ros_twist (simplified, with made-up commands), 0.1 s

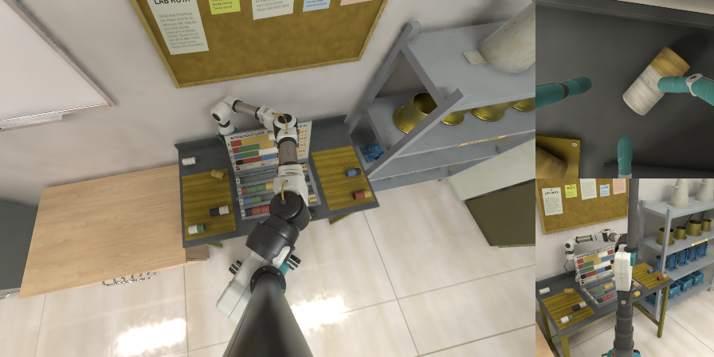R 562 -494 94, -2 -1 -100, -93 -38 2, 76, tips 0 -45 200, 38 22 200, -38 22 200. Base. Head -57 68. Camera 8 -59 1182, 20 -31 -93, -84 -55 0

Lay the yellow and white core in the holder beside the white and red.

twist: {linear: {x: -0.071, y: -0.074, z: -0.027}, angular: {x: 0.04, y: -0.03, z: -0.32}}
gripper: {position: 0.076}
thumb: {thumb_x: 0.000, thumb_y: 0.000, thumb_z: 0.000}
index: {index_x: 0.000, index_y: 0.000, index_z: 0.000}
middle: {middle_x: 0.000, middle_y: 0.000, middle_z: 0.000}
cmd_vel: {linear: {x: 0.000, y: 0.000}, angular: {z: 0.00}}
head: {pan: 0.00, tilt: 0.00}
